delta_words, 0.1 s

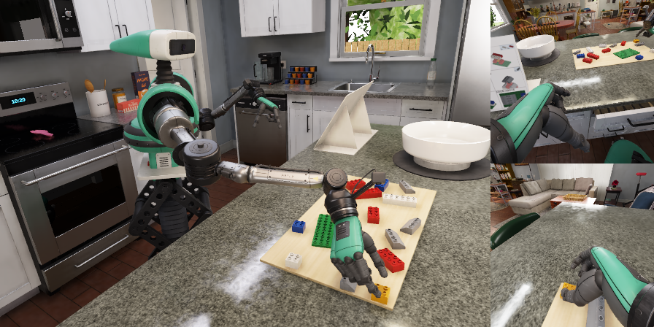R 235 485 545, 51 80 -32, -53 0 -85, 30, tips 15 16 124, 15 77 125, 6 44 74, -10 40 66, -22 39 60. L 69 392 1440, -18 87 -46, -92 1 39, 72, tips 15 12 123, 16 -106 124, 6 -43 75, -10 -40 67, -21 -39 59. Base. Camera 1468, -3 36 93, 100 7 0

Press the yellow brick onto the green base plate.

R right 1 down 2 away 3 tipaway 0 close 1t500500500i500500500m500499500r500501500l501500499 L right 0 open 1t500500500i500500500m500500500r500500500l499500501 B500500500
